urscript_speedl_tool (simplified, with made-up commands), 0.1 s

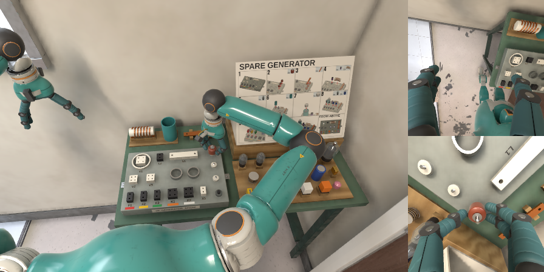R 27 728 578, 0 100 0, -76 0 65, 32, tips 0 -25 145, 12 24 146, -12 24 147. L -451 511 521, 0 100 0, 98 0 18, 126, tips 0 75 145, 12 -74 147, -12 -74 147. Base. Camera 1621, -1 75 66, 100 1 0

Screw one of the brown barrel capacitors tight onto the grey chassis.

right: speedl(in_tool([0.000, 0.000, 0.000, 0.00, 0.00, 0.00]), a=5)
right: rq_move(191)
right: set_thumb([0.000, 0.000, 0.000])
right: set_index([0.000, 0.000, 0.000])
right: set_middle([0.000, 0.000, 0.000])
left: speedl(in_tool([0.000, 0.000, 0.000, 0.00, 0.00, 0.00]), a=5)
left: rq_move(0)
left: set_thumb([0.000, 0.000, 0.000])
left: set_index([0.000, 0.000, 0.000])
left: set_middle([0.000, 0.000, 0.000])
set_base([0.000, 0.000, 0.00])
